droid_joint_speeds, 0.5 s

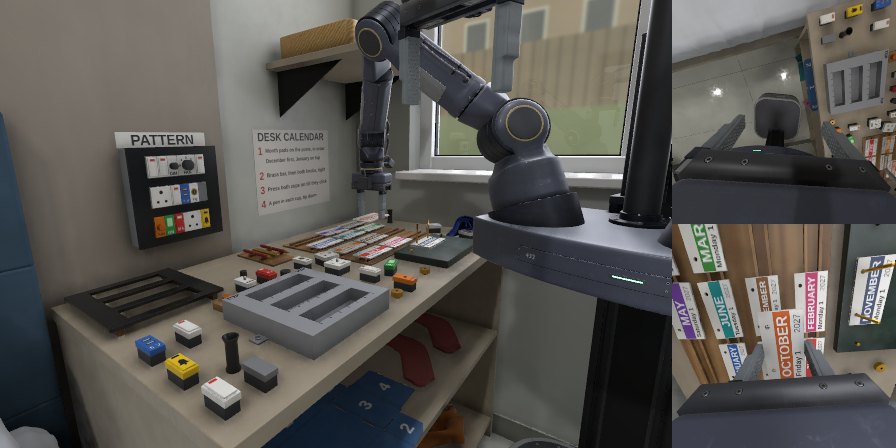R joints 34 37 -69 105 50 48 39, 107 -600 885, 0 0 -100, -32 95 0, 57. L joints -42 36 -5 73 -13 84 41, 445 -34 1147, 0 0 -100, 0 -100 0, 110. Torso joints 552. Base. Camera 777 249 1093, -53 -82 -21, -84 54 -3

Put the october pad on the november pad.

[0.18, -0.42, 0.00, 0.67, 0.05, -0.42, -0.65, 0.53, 0.00, 0.00, 0.00, 0.00, 0.00, 0.00, 0.00, 0.00, 0.000, 0.000, 0.000, 0.000]
